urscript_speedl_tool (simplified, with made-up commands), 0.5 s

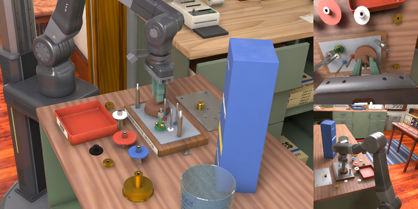R 27 761 1294, 0 100 0, -41 0 91, 22. Base. Camera 850, 2 52 85, 100 -3 0

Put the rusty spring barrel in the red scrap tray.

speedl(in_tool([0.002, 0.001, -0.168, 0.00, 0.00, 0.00]), a=5)
rq_move(255)
set_base([0.000, 0.000, 0.000])
